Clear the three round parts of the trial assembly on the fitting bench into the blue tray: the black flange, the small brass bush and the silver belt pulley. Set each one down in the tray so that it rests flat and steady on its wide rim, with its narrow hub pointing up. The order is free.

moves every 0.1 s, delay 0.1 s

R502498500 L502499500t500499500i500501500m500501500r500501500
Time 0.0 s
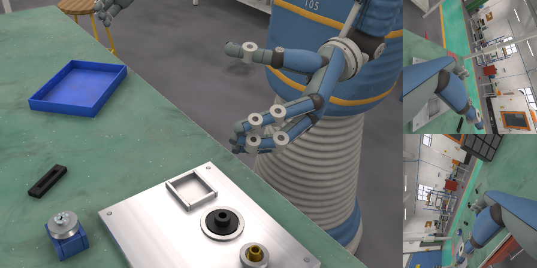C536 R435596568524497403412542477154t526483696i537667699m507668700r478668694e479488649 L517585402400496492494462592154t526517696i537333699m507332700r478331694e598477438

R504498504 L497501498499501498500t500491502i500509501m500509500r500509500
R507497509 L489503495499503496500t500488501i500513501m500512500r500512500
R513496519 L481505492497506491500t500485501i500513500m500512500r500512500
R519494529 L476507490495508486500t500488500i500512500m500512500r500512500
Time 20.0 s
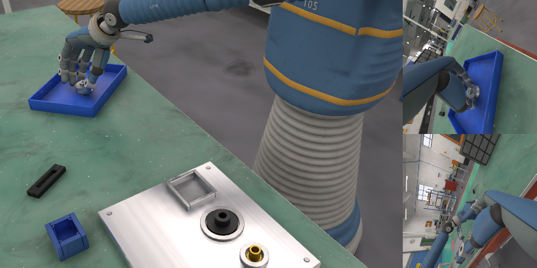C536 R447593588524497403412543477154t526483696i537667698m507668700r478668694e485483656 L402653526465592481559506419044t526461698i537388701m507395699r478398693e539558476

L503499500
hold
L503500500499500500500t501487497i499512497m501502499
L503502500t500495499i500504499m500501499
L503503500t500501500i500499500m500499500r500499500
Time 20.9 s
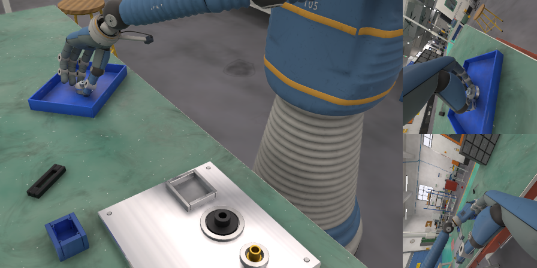C536 R447593588524497403412543477154t526483696i537667698m507668700r478668694e485483656 L402653526465592481559506419049t526464698i537386700m507392699r478394693e539559476

L503495500t501514500i501486500m500486500r500485500
L503488500t502513500i501489500r500487500
L503478500t502509500i500496500
L504468500t500499500i500503500
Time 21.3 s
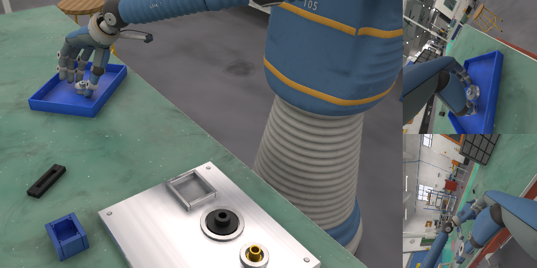C536 R447593588524496403412543477154t526483696i537667698m507668700r478668694e485483656 L402652526465592480559505419078t527478698i537372700m507377699r478378693e539558476

L506463501t500495500i500505500
L508462503t499494500e500484500
L508468504e500487502
L508476504e500494502
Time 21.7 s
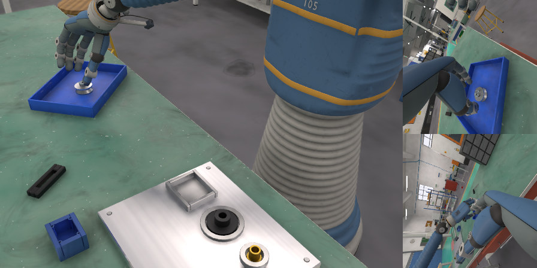C536 R447593588524496403412543477154t526483696i537667698m507668700r478668694e485483656 L403640527465591480559505419072t527475698i537377700m507377699r478377693e540549474

L506485502t500499500
hold
hold
hold
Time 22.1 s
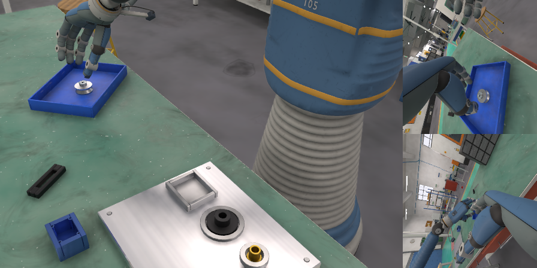C536 R447593588524496403412543477154t526483696i537667698m507668700r478668694e485483656 L405636527465592480559505419071t526474698i537377700m507377699r478377693e541544472

L503498500
hold
Lt500504501i499494501m500507497r500501500
Lt500518502i496484502m501531480r500519493
Lt500532501i492468501m502544456r502551462
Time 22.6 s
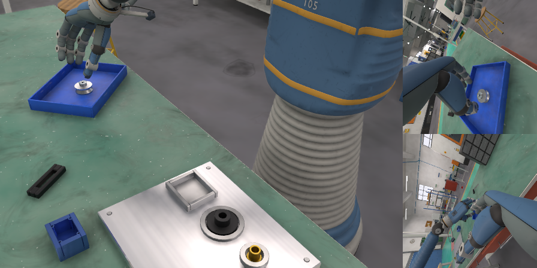C536 R447593588524497403412543477154t526483696i537667698m507668700r478668694e485483656 L405636527465592480559505419073t526476698i537373701m507383697r478378693e541544472

Lt500535498i491469498m503541436r503555432
Lt501523497m502519447r507531429
Lt500512497i497489496m501506470r502508462
Lt500505499m501501489r499499484
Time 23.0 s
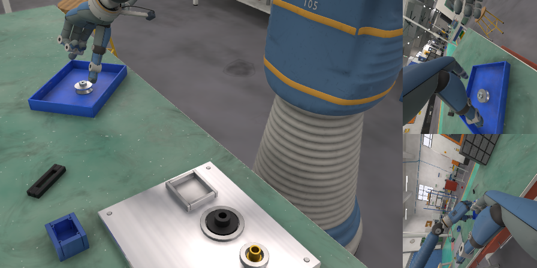C536 R447593588524496403412543477154t526483696i537667698m507668700r478668694e485483656 L405636527465592480559505419104t526514697i527339699m510429626r482436617e541544472

Lr499499493
hold
L504497499t501494502i500506501r500500498
L508495493t500486502i500513501
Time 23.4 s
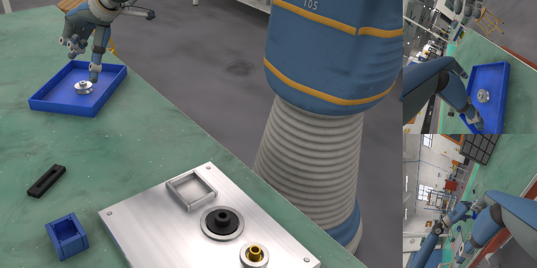C536 R447593588524496403412543477154t526483696i537667698m507668700r478668694e485483656 L405636527465592480559505419107t526518696i527338699m511430620r481435607e541544472

L514493484500499500500t500486502
L522490471t500489499
L530489460500498500500t500492499i500507499
L536488452500498500500t500490500i500510500e522481455
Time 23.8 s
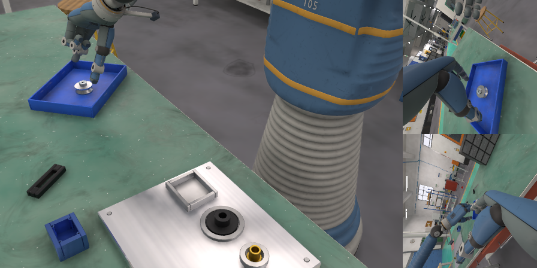C536 R447593588524496403412543477154t526483696i537667698m507668700r478668694e485483656 L409634521465591480559505420083t527500698i527351700m511430620r482435607e543539467

L539488448500498499500t500487500i500510500e525479456
L540489447500497499500t500488500i500511500e527483456
L541490446500497498500t500490500i500510500e528484459
L541492446500497498500t500490500i500511500e529487460
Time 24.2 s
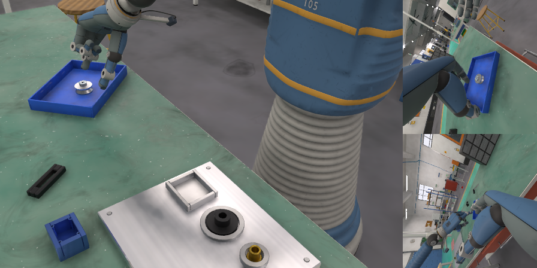C536 R447593588524496403412542477154t526483696i537667698m507668700r478668694e485483656 L422631504464591479561507421062t527486698i527366700m511430620r482435607e553527450

L541492445500497498500t500490500i500511495e530490461
L541494445499497498500t500491496i501512488e532492462
L541494445499496498500t501491492i503512480
L541496446t502491486i503507487
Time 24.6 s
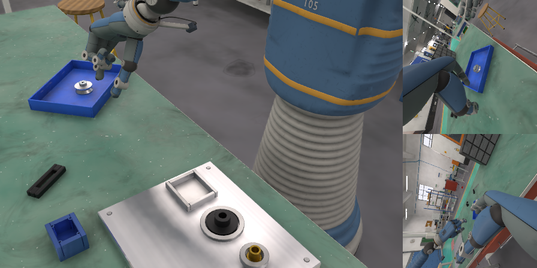C536 R447593588524496403412542477154t526483696i537667698m507668700r478668694e485483656 L436629485464591478564507423041t527473696i528383691m511430620r482435607e565518437

L541496445500496498500i501503491
L541497446t500499496e537508462
L541497445500496498500t500496493i500501498e540510462
L541498446t500496496m500500499r500500499
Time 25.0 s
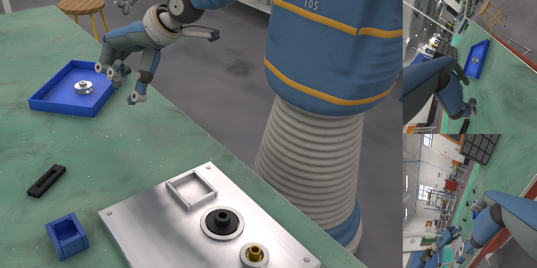C536 R447593588524496403412543477154t526483696i537667698m507668700r478668694e485483656 L449628466465591477567507426031t528466684i530388678m511430620r482435607e579514424

L541498445499496498500t501494498i501505499m500500496r500500497
L541499445t501498496i500500501m500499500r500501500
L541499445499496498500t501498498i501503500m500500499r500500499e544518469
L541500445t500501497i499498501m500500502r500500502e546523469
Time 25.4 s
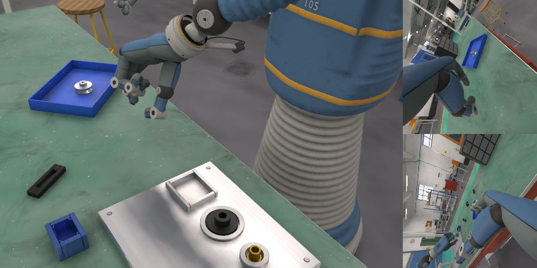C536 R447593588524496403412543477154t526483696i537667698m507668700r478668694e485483656 L463627447467591476569506428024t529460678i531390678m511430619r482436606e595515412

L541500445500496499500e546523472
L541500445500496499500r500500501
L541501445t500500499i500499500
L541502445500497499500
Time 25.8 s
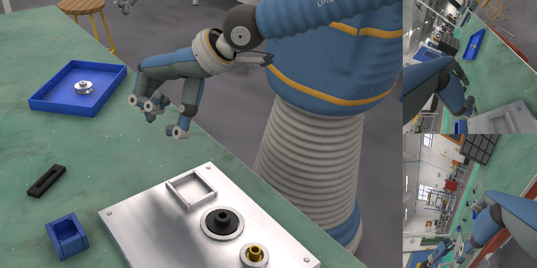C536 R447592588524497403412543477154t526483696i537667698m507668700r478668694e485483656 L477627428468591474572506431026t529461676i530389679m511430620r482436607e614521402

L541504445500497499500
L541505444500496499500e542526486
L541505444500496499500e541527488
L541506444e538525491
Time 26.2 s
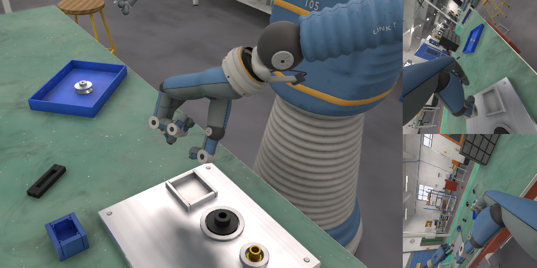C536 R447593588524497403412543477154t526483696i537667698m507668700r478668694e485484656 L490629409468591473574506434026t529461676i530389679m511430620r481436607e632528395

L540509446500497499500e535525493
L538512449500497499500e529524495
L535514453e525520497
L527514464499498499500e515517498
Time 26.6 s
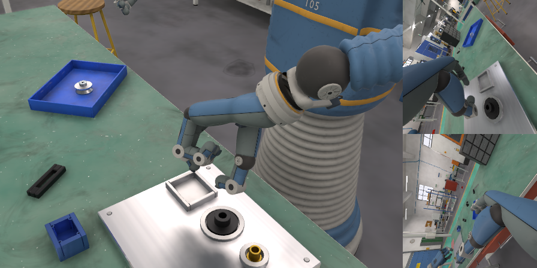C536 R447592588524497403412543477154t526483696i537667698m507668700r478668694e485484656 L503632391470591473576506436026t529461676i530389679m511430620r482436607e647537393

L519512474499498499500
L510507488
hold
L501499500
